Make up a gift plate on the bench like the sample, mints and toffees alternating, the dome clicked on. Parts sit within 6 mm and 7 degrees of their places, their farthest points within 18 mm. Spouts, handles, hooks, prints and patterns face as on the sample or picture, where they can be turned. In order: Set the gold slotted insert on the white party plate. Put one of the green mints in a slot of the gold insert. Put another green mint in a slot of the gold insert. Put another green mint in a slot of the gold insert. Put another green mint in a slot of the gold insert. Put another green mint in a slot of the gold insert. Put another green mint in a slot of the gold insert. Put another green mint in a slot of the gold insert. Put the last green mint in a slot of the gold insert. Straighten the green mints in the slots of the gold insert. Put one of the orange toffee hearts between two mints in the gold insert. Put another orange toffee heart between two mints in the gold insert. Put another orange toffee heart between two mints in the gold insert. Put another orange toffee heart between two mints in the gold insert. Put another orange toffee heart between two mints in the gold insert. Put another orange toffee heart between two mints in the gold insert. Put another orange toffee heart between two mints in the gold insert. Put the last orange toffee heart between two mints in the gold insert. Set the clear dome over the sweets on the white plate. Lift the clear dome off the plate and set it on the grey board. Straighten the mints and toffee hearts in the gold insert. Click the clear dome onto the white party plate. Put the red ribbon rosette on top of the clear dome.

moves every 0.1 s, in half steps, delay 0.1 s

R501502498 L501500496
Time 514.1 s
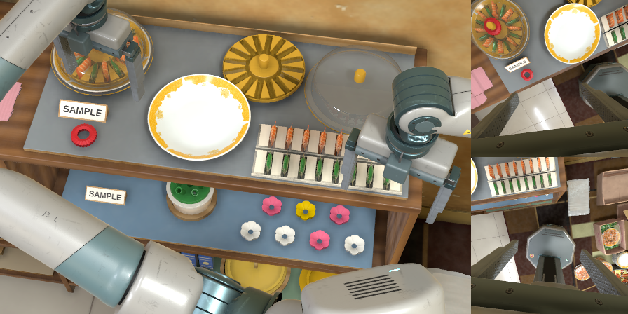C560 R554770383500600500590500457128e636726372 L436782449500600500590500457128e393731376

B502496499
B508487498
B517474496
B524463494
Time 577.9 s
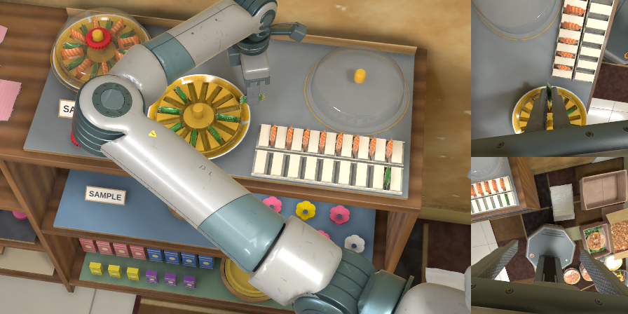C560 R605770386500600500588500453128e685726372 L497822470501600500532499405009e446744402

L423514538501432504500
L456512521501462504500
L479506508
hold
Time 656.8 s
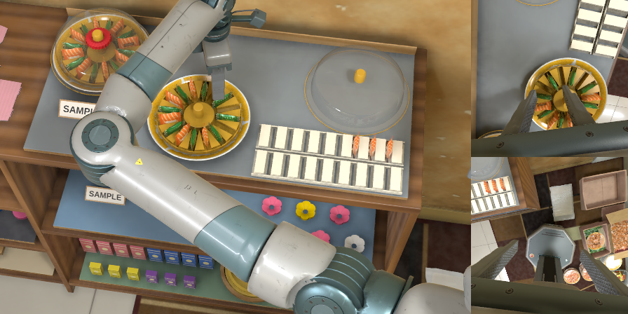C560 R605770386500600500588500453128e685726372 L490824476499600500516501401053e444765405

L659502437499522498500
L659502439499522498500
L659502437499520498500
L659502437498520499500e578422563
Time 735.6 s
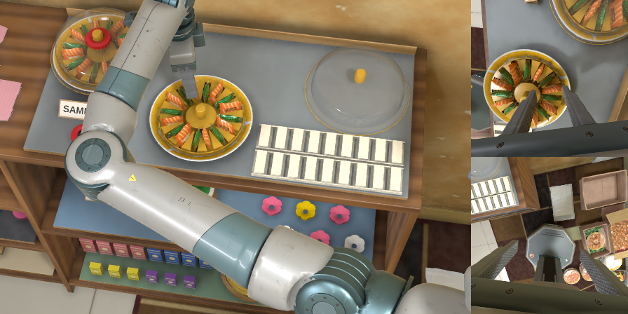C560 R605770386500600500588500453128e685726372 L471826480507600501496499600055e440774399

L477494469499618504500
L477498469502622506500e493508490
L477500469504624505500e492512486
L477500469504624505500
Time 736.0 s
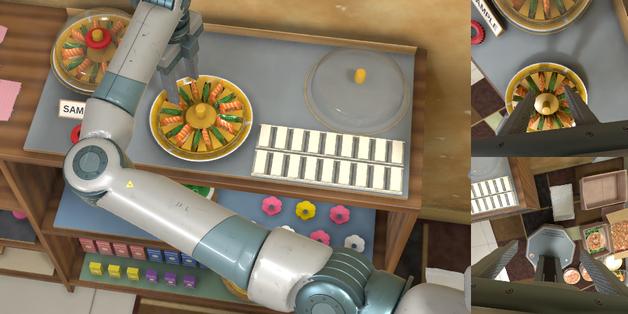C560 R605770386500600500588500453128e685726372 L466825475503600498566499576060e439777397

L477502469503624503500
L477502471503622503500
L478504475505616503500
L484504480504594501500
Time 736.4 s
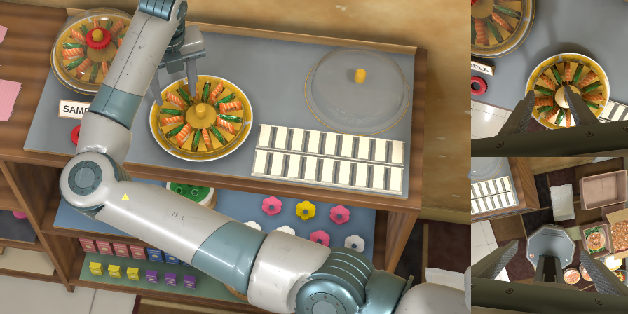C560 R605770386500600500588500453128e685726372 L462825470500600499599500515060e437783393

L489504484502566501500
L495504489501536502500
hold
L499502496500506500500
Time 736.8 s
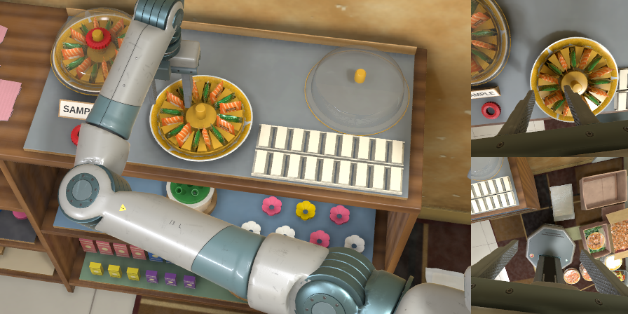C560 R605770386500600500588500453128e685726372 L461826469500600500599500486060e437786391

hold
hold
hold
L501524496510498499500e492516479
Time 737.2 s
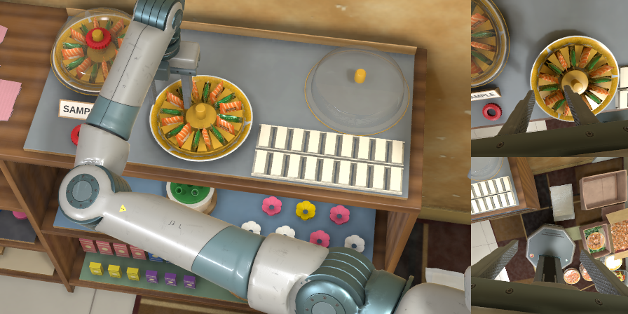C560 R605770386500600500588500453128e685726372 L461826469500600500599500485060e437786391

L503544495520498497500e489544461
L500552494
L501538496512500499500
L501520498
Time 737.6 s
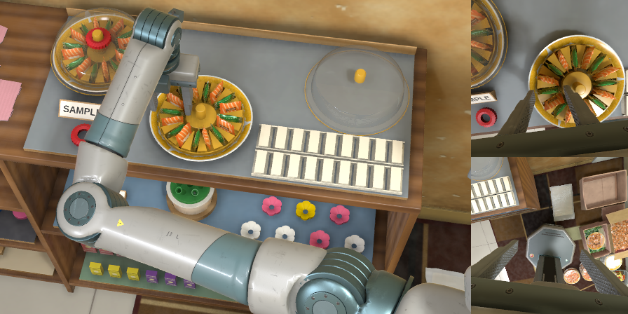C560 R604770386500600500588500453128e685726372 L461832468501600508599500486060e435792386

hold
hold
L501500498500500500497
hold
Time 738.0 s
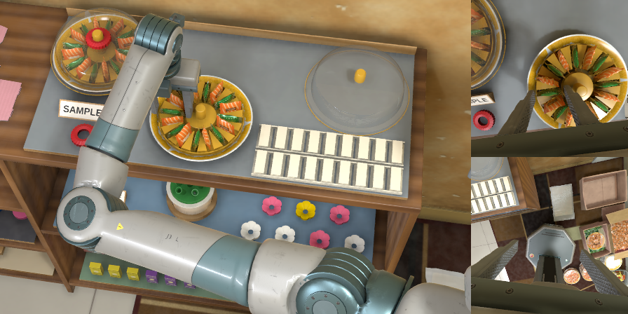C560 R605770386500600500588500453128e685726372 L461834468501600509599501486057e435793385

L499500498500500500497
hold
L499500498500500500497
hold
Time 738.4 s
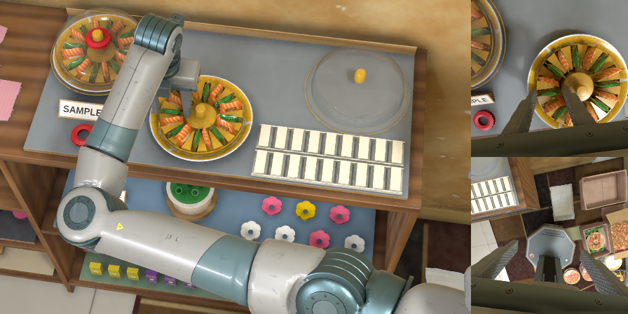C560 R605770386500600500588500453128e685726372 L461834468501600509599501486051e435793385

L501500496500500500497
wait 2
L501496498
L501490498
L502486499490500501500
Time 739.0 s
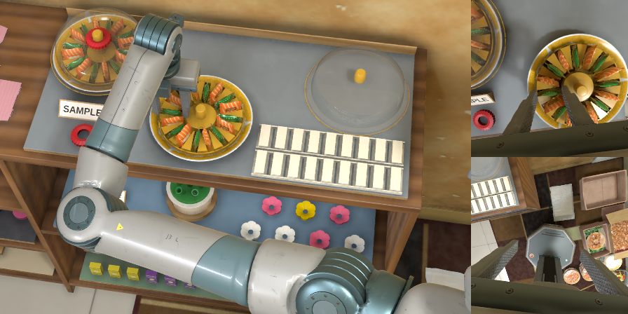C560 R605770386500600500588500453128e685726372 L461834468501600509599500486050e435793385

L500486500480500502500
L501490502472500504500
L501496502471500506500
L502502499478500504500
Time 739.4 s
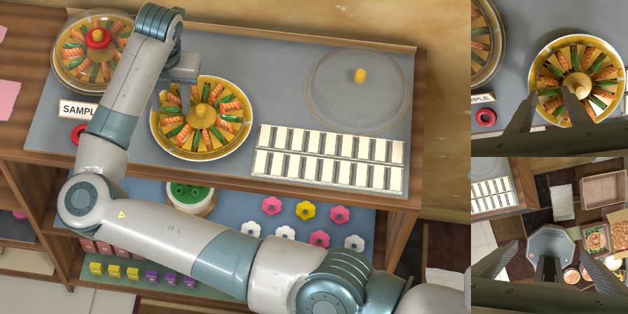C560 R605770386500600500588500453128e685726372 L461832469500600498599500486050e437784392

L501506498
L501510496
L499512496
L499510498
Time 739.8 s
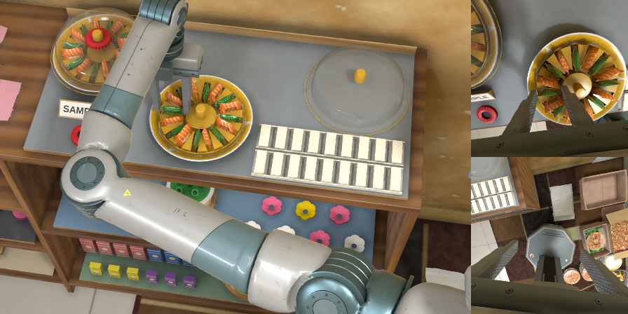C560 R605770386500600500588500453128e685726372 L461833469499600490599500486050e438781394

hold
hold
L501502498500500500509
hold
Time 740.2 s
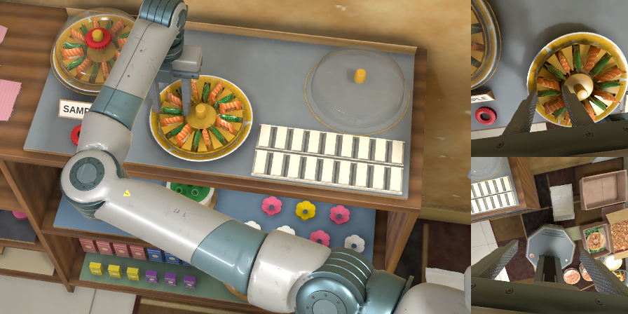C560 R605770386500600500588500453128e685726372 L461834469499600491599500486050e438781394

hold
hold
hold
hold
L501474498
